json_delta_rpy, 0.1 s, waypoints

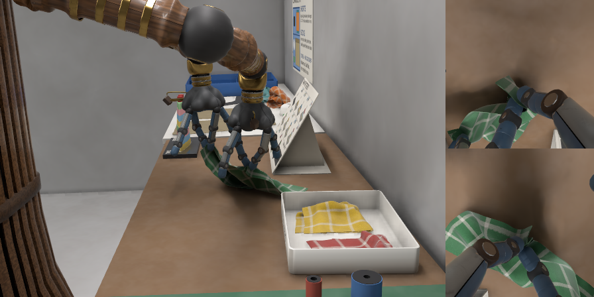R 587 171 108, -5 4 -100, -74 67 7, 0, tips 0 -6 179, 116 0 177, 0 12 179, -115 0 177. L 456 293 138, 5 -3 -100, -71 71 -6, 0, tips 0 8 181, 127 0 173, -3 -9 183, -116 0 177. Base. Camera 589 -1220 522, -5 97 -26, 100 5 -4

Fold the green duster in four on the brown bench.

{"right": {"position": {"x": -7.4, "y": 26.6, "z": 13.1}, "rotation": {"roll": 0.4, "pitch": 0.5, "yaw": 7.5}, "thumb": {"thumb_x": 0.0, "thumb_y": 25.9, "thumb_z": -18.8}, "index": {"index_x": 0.9, "index_y": 0.0, "index_z": 0.2}, "middle": {"middle_x": 0.4, "middle_y": -34.6, "middle_z": -25.7}, "ring": {"ring_x": 0.4, "ring_y": 0.0, "ring_z": 0.2}}, "left": {"position": {"x": -23.1, "y": 7.1, "z": 0.7}, "rotation": {"roll": -0.6, "pitch": -0.3, "yaw": 8.4}, "thumb": {"thumb_x": 0.0, "thumb_y": -29.4, "thumb_z": -20.0}, "index": {"index_x": 3.7, "index_y": 0.0, "index_z": -3.0}, "middle": {"middle_x": 2.4, "middle_y": 44.5, "middle_z": -30.7}, "ring": {"ring_x": 0.2, "ring_y": 0.0, "ring_z": 0.1}}, "base": {"forward": 0.1, "left": 0.4, "turn_left": 0.0}}
